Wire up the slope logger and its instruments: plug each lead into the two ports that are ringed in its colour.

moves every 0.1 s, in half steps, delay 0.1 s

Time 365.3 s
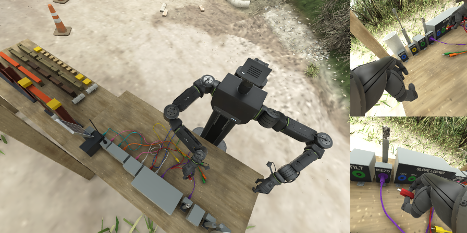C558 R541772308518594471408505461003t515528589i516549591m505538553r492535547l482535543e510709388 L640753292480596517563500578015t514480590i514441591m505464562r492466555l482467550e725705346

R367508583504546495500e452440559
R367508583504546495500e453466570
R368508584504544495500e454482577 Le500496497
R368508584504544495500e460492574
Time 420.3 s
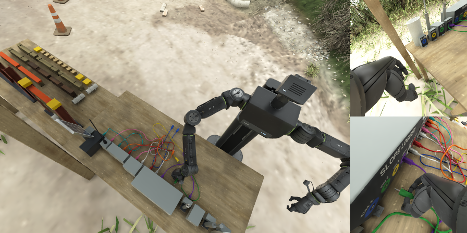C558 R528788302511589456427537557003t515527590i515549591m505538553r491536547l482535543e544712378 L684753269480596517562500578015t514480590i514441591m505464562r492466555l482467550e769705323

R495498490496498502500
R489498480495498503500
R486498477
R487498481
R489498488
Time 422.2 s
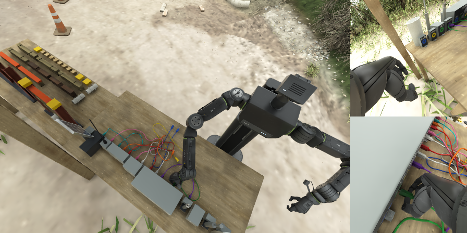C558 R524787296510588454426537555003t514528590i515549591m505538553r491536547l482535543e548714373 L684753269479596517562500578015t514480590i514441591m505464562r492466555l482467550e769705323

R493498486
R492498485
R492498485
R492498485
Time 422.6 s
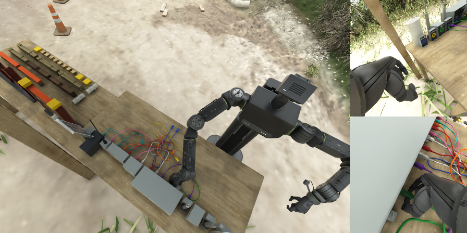C558 R524787295510588454426537556003t514528589i515549591m505538553r491536547l482535543e549714371 L684753269479596516562500578015t514480590i514441591m505464562r492466555l482467550e769705323

R492498485
Rt504521487
hold
hold
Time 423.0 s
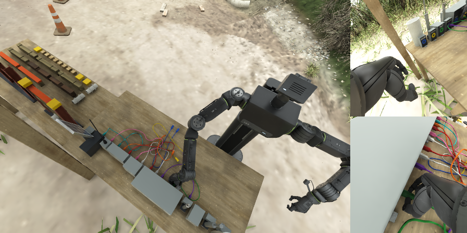C558 R523787294510588454426537556003t512528589i515549591m505538553r491536547l482535543e550714370 L685753270479596516562500578015t514480590i514441591m505464562r492466555l482467550e769705323

hold
hold
R498500496 L482508503500508500500
R500500503 L464518508502518501500
R500500506 L439532516502532501500
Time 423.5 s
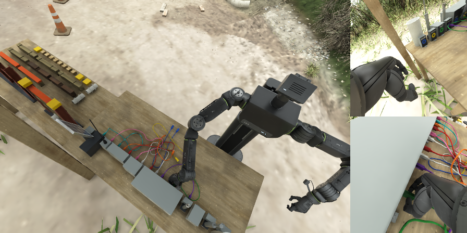C558 R523787294510588454426537556003t511528589i515549591m505538553r491536547l482535543e549714371 L684753270480596517564500577015t514480590i514441591m505464562r492466555l482467550e768705321

R502500507 L424542521503542503500
L413546527503548503500
R502500504t504516491i504483489 L410548530505550504500
Rt501506497i501493497 L407546531505552504500
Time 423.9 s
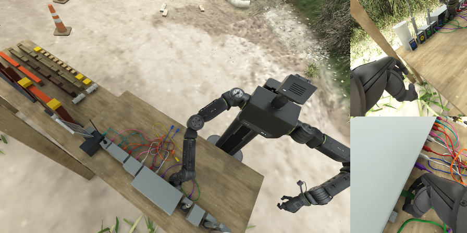C558 R524787295510588454426537555003t513528589i515549591m505538553r491536547l482535543e548714372 L672760273483596523579500561015t514480590i514441591m505464562r492466555l482467550e761701309

R502500501t499500500i500500501 L407548531503552503500
Rt499499500i500501500 L406548529503552503500
R499500502t500498499i500501499 L406548532503552503500e396494412
Rt500497499i500501499 L406548532503552503500e387502420
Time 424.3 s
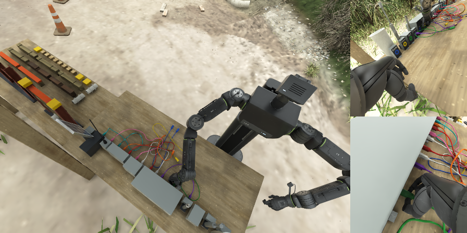C558 R524787295510588454426537555006t512526589i515551592m505538553r491536547l482535543e548714372 L658768277489595529593499536015t514480590i514441591m505464562r492466555l482467550e747699294

R500496503t500495501i499505500m500500502r500499501l500500501 L407546531504550501500
R502482507t501495501i499506500m500499505r500500503l500499503e496486499 L418540527504544501500
R506466511t502498501i500504500m500500505r500499504l500499502 L429534523503538503500
R516446524t502501501i500501500m500500505l501499504 L446526519502530501500
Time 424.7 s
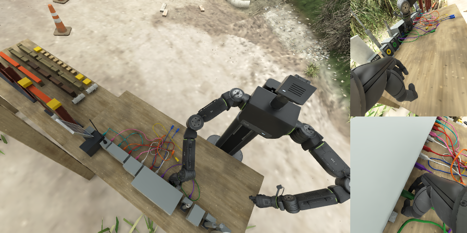C558 R524786295510588454426537555013t513521590i514557592m505537556r491536549l482534545e547712373 L644775281497594533599499510015t514480590i514441591m505464562r492466555l482467550e731701284

R527432539500498500500t501499501i500502500m500500505r500498504l500500503 L462520517502522501500
R534430556502490501500r500499504e463450558 L477510512
R535436567503480503500r500499503e463442564
R531450572505468504500m500500501l500500501e467448569
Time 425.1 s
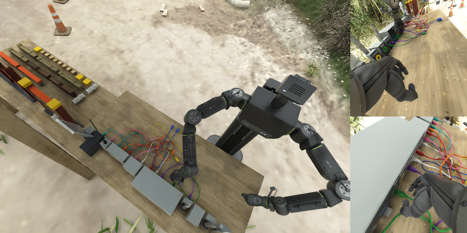C558 R527777300511588454424537554015t514520591i514559592m505537561r491534554l481534548e542705381 L637778283501594535600500498015t514480590i514441591m505464562r492466555l482467550e724704282

R525462569506460505500r500500501e472458569 L500500503
R519470567506454508500
R516476564506450508500
R513476564505450510500
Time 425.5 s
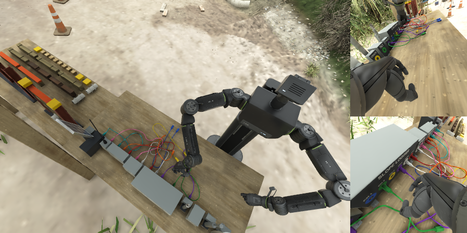C558 R531771311516590460413532537015t514520591i514559592m505537562r491534555l481534549e537699393 L637778283501594535600500498015t514480590i514441591m505464562r492466555l482467550e724704282

R510478564505450510500
R510478564505450510500
R510478564504450511500
R510478564504450511500
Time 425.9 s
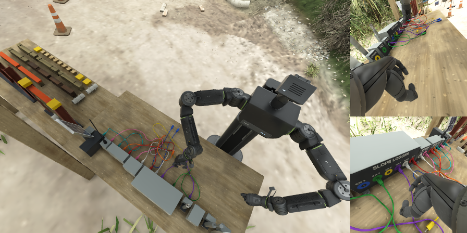C558 R533767321521592467404527513015t514520591i514559592m505537562r491534555l481534549e535697406 L637778283501594535600500498015t514480590i514441591m505464562r492466555l482467550e724704282

R510478564502450510500
R510480564501450511500
R509478563499448510500
R510478564499448510500
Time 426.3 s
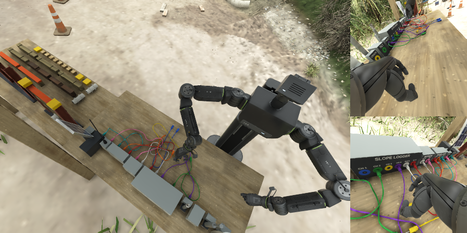C558 R534764331523594474403521486015t514520591i514559592m505537562r491534555l481534549e535696420 L637778283501594535600500498015t514480590i514441591m505464562r492466555l482467550e724704282

R509478563499450510500
R509478563498450511500
R510480562496450510500
R512478563495450512500
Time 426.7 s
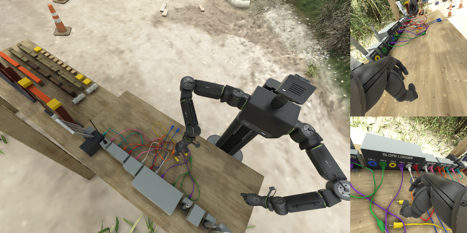C558 R535761341524595480410515460015t514520591i514559592m505537562r491534555l481534549e538698435 L637778284501594535600500498015t514480590i514441591m505464562r492466555l482467550e724704282

R512478563494450510500
R510478564494450510500
R510478564495450509500
R510478564495450509500
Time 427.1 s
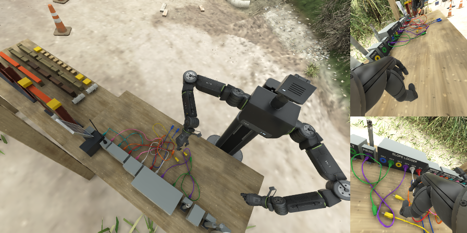C558 R536758351524596484423508437015t514520591i514559592m505537562r491534555l481534549e544700450 L637778284501594535600500498015t514480590i514441591m505464562r492466555l482467550e724704282

R510478562492450509500
R510482556493454508500
R508484546493462508500e540520548
R505488536496470505500e529518533
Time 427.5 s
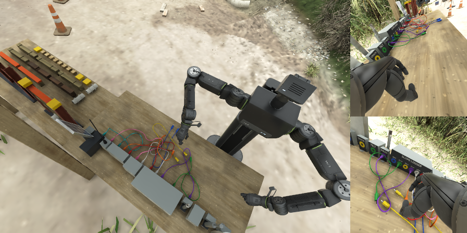C558 R538755361523596487442503419015t514520591i514559592m505537562r491534555l481534549e552703461 L637778284501594535600500498015t514480590i514441591m505464562r492466555l482467550e724704282

R505490525496478502500e520510523
R504494517e512506513
hold
R502496504499498502500
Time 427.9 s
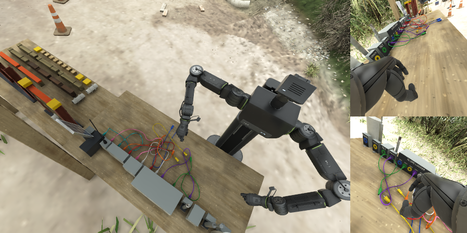C558 R538753365523596487452500412015t514520591i514559592m505537562r491534555l481534549e555704464 L637778284501594534600500498015t514480590i514441591m505464562r492466555l482467550e724704282

hold
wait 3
R503500500
L503500500
hold
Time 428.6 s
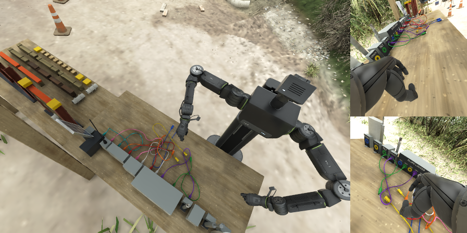C558 R538753365523597487452499412015t514520591i514559592m505537562r491534555l481534549e555704465 L637778283501594534600500498015t514480590i514441591m505464562r492466555l482467550e724704282

R504500501
hold
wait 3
B500495500
B501487500
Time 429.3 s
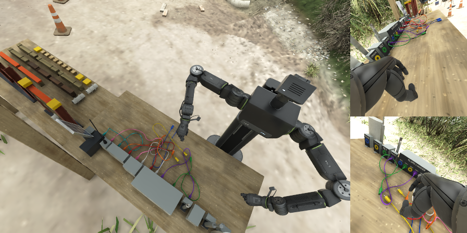C558 R538753365523597487452500412015t514520591i514559592m505537562r491534555l481534549e554704465 L637778283501594534600500498015t514480590i514441591m505464562r492466555l482467550e724704282

B501478500
B501469500
B501460500
B502452500
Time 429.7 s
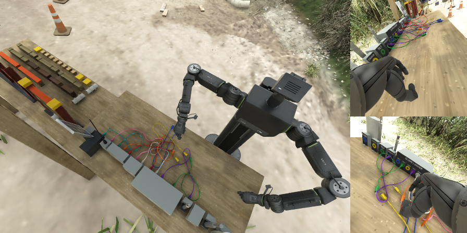C558 R530753370523597487452500412015t514520591i514559592m505537562r491534555l481534549e544704471 L629779288501594535600500498015t514480590i514441591m505464562r492466555l482467550e713704288

B503446500
B503440499
B503436499
B503434500
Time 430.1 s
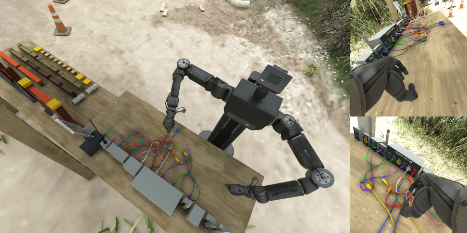C558 R510753382523597487452500412015t514520591i514559592m505537562r491534555l481534549e524704484 L609779300501594535600500498015t514480590i514441591m505464562r492466555l482467550e693704301

L500498503 B503433500
R502498501 B503432500
B503433499
B503436500
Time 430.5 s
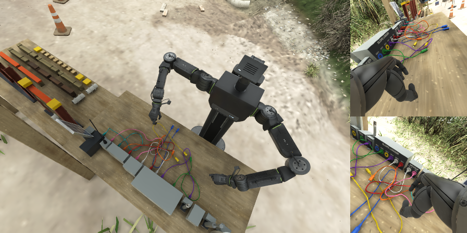C558 R486753397523597487452499412015t514520591i514559592m505537562r491534555l481534549e500704498 L585778315501594534600500498015t514480590i514441591m505464562r492466555l482467550e669704315

B502441500
B502446500
B502453499
B502460500
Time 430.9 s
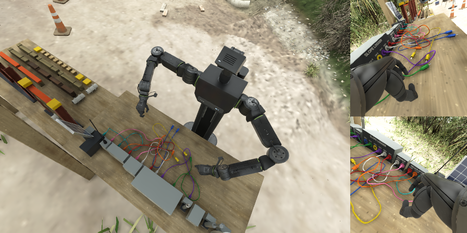C558 R465754410523596487452499412015t514520591i514559592m505537562r491534555l481534549e480704510 L564778328501594534600500498015t514480590i514441591m505464562r492466555l482467550e649704327

B501468500
B501477500
B501487500
hold
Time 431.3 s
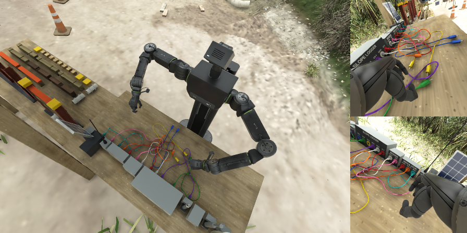C558 R455754416523596487452500412015t514520591i514559592m505537562r491534555l481534549e472704515 L554778334501594534600500498015t514480590i514441591m505464562r492466555l482467550e641704332

hold
hold
hold
hold
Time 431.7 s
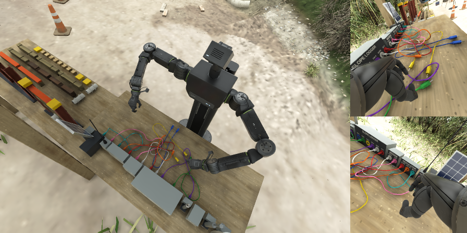C558 R455753415523597487452499412015t514520591i514559592m505537562r491534555l481534549e472704515 L554779334501594535600500498015t514480590i514441591m505464562r492466555l482467550e640704332

hold
hold
hold
L503510508500498500500
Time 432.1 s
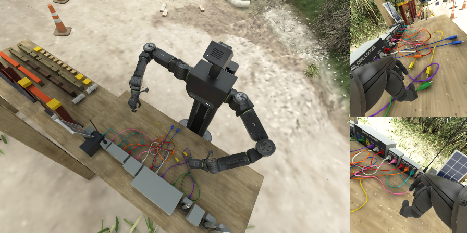C558 R455753416523596487452500412015t514520591i514559592m505537562r491534555l481534549e471704515 L553778334501594534600500498015t514480590i514441591m505464562r492466555l482467550e640704332

L504524520
L503548537500494500500
L503568545500492500500
L503570537
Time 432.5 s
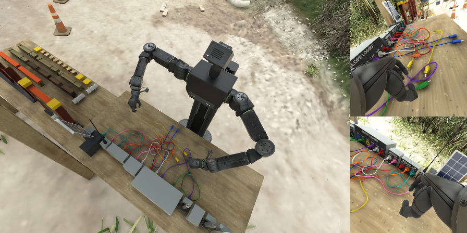C558 R455753416523597487452500412015t514520591i514559592m505537562r491534555l481534549e471704515 L554783337501594535600500500015t514480590i514441591m505464562r492466555l482467550e640706332

L503562524
L502548510
L502538504
L502530501
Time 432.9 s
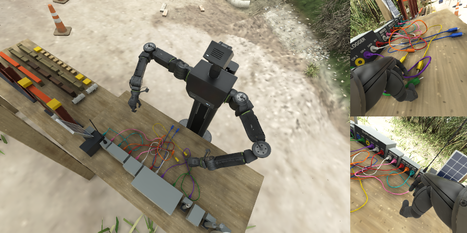C558 R455753416523597487452500412015t514520591i514559592m505537562r491534555l481534549e471704515 L554793341500594535600500502015t514480590i514441591m505464562r492466555l482467550e638711332

L502522501
L502512501
L502506501
hold
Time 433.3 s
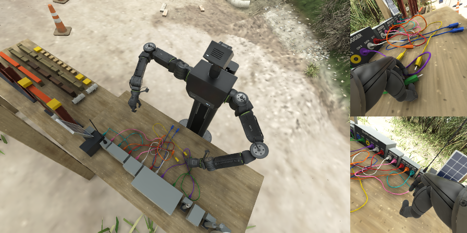C558 R455753416523597487452499412015t514520591i514559592m505537562r491534555l481534549e471704515 L554796341500594535600500502015t514480590i514441591m505464562r492466555l482467550e637713332

hold
Li499500501
Lt500495500i500504501
hold
Li500502501
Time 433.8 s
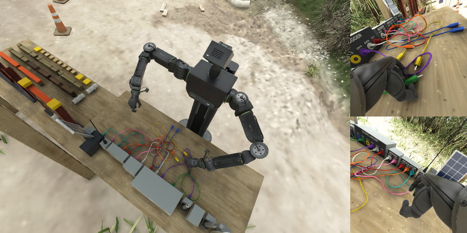C558 R455753416523596487452499412015t514520591i514559592m505537562r491534555l481534549e471704515 L553796341499594534600500502013t514478591i514442591m505464562r492466555l482467550e637713332

Li500498501
hold
Lt500498500
Lt500498500
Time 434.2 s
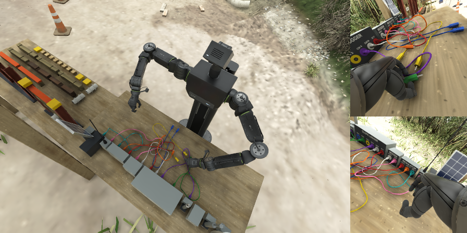C558 R455753416523597487452499412015t514520591i514559592m505537562r491534555l481534549e471704515 L554796341499594534600500502010t514475591i515442591m505464562r492466555l482467550e637713332

Lt500498500
Lt500498500
hold
Lt500498500
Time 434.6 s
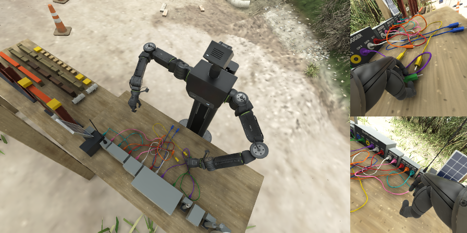C558 R455753416523597487452499412015t514520591i514559592m505537562r491534555l481534549e471704515 L554796341499594534600500502008t514474591i515442591m505464562r492466555l482467550e637713332

hold
hold
hold
hold
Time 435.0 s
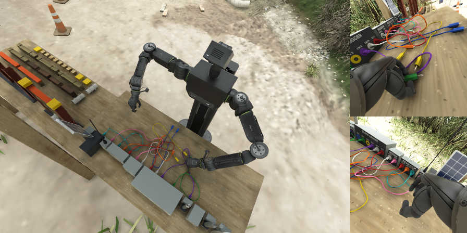C558 R455753416523597487452499412015t514520591i514559592m505537562r491534555l481534549e471704515 L554796341499594534600500502007t514472591i515442591m505464562r492466555l482467550e637713332

Lt500499500
Lt500503499i499500500
Lt501497497i501506498m500500499r500500499l500500499
Lt502488493i502514495m500500498r500500498l500500498
Lt503480488i504520489m500500497r500500497l501500498
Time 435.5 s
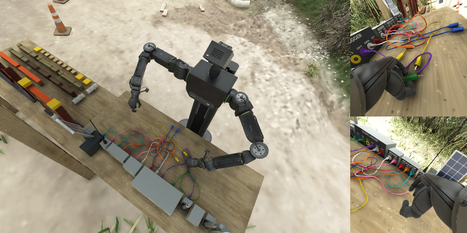C558 R455753416523596487452499412015t514520591i514559592m505537562r491534555l481534549e471704515 L553796341499594534600500502005t515472589i515444590m505464562r492466555l482467549e637713332

Lt503480488i504519489m500500497l501500498
Lm500500497r500500498l501500498
Lt502481488i504518490m500500497r500500498l500500498
Li504519490r500500498l500500498
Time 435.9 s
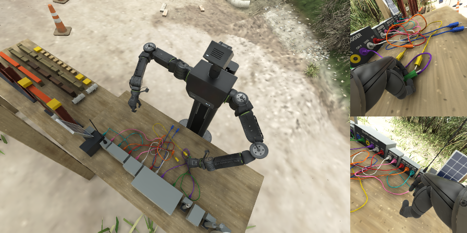C558 R455753416523597487452499412015t514520591i514559592m505537562r491534555l481534549e471704515 L554797341500594534600500502001t516469589i515447589m505464558r492466552l483467547e637713332

Lt502481487i504520489m500500497r500500498l500500498
hold
Lt502480486i504521488m500500498r500499498l500499498
hold
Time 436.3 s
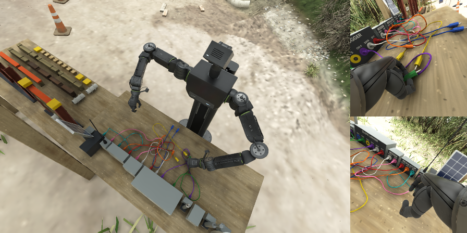C558 R455753416523597487452499412015t514520591i514559592m505537562r491534555l481534549e471704515 L554796341500594534600500502001t516468589i515447590m505464555r492466549l482467545e637713332

hold
Lt502479485i504521487m500499499r499499499l500499499
hold
hold
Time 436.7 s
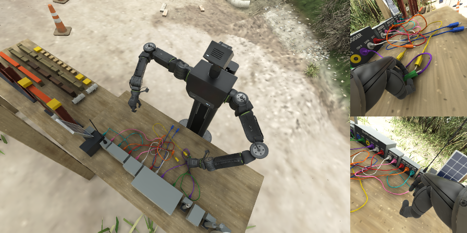C558 R455753416523597487452500412015t514520591i514559592m505537562r491534555l481534549e471704515 L554796341500594534600500502001t516468589i515447590m505463553r492465548l482465543e637713332

L502498501e498496499
L502490501e501490498
L502476501e503480497
L502460501e510472498
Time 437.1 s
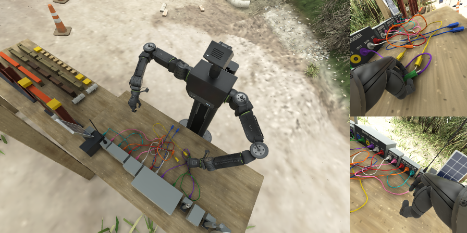C558 R455753416523597487452500412015t514520591i514559592m505537562r491534555l481534549e471704515 L554796341500594534600500502001t516468589i515447590m505463553r491465548l482465543e637712332

L503448503e514468499
L502442501e516468500
L503444503e517470502
L502450501e513470501
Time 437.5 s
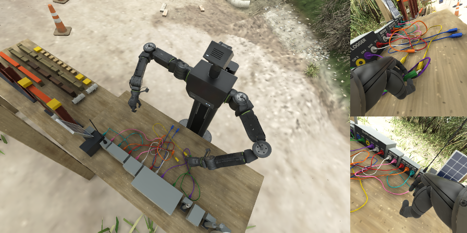C558 R455753416523597487452499412015t514520591i514559592m505537562r491534555l481534549e471704515 L554788341500594534600500502001t516468589i515447590m505463553r491465548l482465543e639707332

L502462501e506476500
L502478501502500501500
hold
L502496501
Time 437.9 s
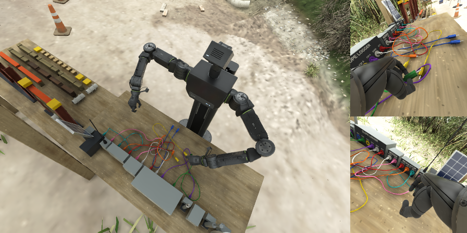C558 R455753416523597487452499412015t514520591i514559592m505537562r491534555l481534549e471704515 L554782341499594535600500502001t516468589i515447590m505463553r491465548l482465543e640704332

hold
hold
L504492495498492499500
L505486488498482499500
L507478482498468496500e517474504
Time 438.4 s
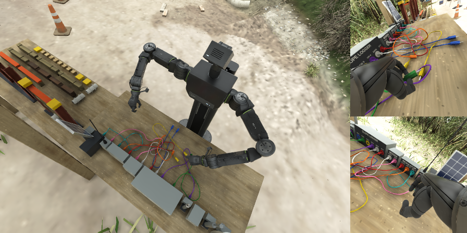C558 R455753416523597487452500412015t514520591i514559592m505537562r491534555l481534549e471704515 L554782340499594535600500504001t516468589i515447590m505463553r491465548l482465543e641703332

L508472475498458493500e525478508
L511470472498452493500e528484511
L510468467498450493500e531492513
L512472465498448493500e531496513
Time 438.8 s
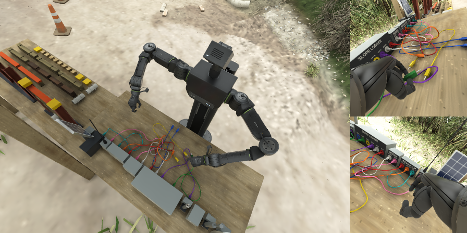C558 R455753416523597487452500412015t514520591i514559592m505537562r491534555l481534549e471704515 L555778336495594533597496525001t516468589i515447590m505463553r491465548l482465543e645700334

L513476464499448492500
L516482461499448492500
L514484459501448493500
L517490456501448493500
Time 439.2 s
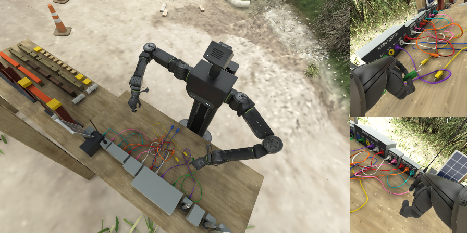C558 R455753416523597487452500412015t514520591i514559592m505537562r491534555l481534549e471704515 L557774330490595531586492551001t516468589i515447590m505463553r491465548l482465543e649700336

L517494456502446491500
L518498458502448491500
L518500458504448493500
L518502458504448493500
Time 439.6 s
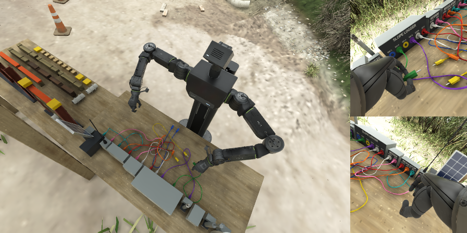C558 R455753416523597487452500412015t514520591i514559592m505537562r491534555l481534549e471704515 L559774324486595529567488573001t516468589i515447590m505463553r491465548l482465543e651701336

L518502458502448494500
L517502459504448493500
L517502459505448494500
L518502458505448494500e485496493
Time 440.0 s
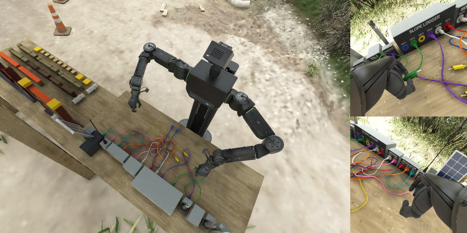C558 R455753416523597487452499412015t514520591i514559592m505537562r491534555l481534549e471704515 L562774317482595526544484588001t516468589i515447590m505463553r491465548l482465543e650702336

L518504458505448494500
L518504458505448494500
L518502458507448495500
L518502458507448495500
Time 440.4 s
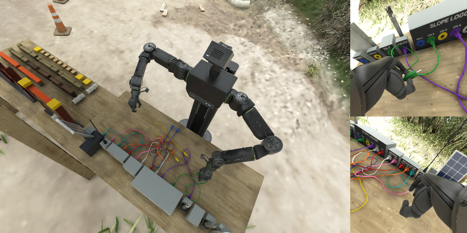C558 R455753416523597487452500412015t514520591i514559592m505537562r491534555l481534549e471705515 L564775310478595524517480596001t516468589i515447590m505463553r491465548l482465543e648702335

L518502458505450497500
L517504459505450497500
L518504458507448498500
L518504458507448498500
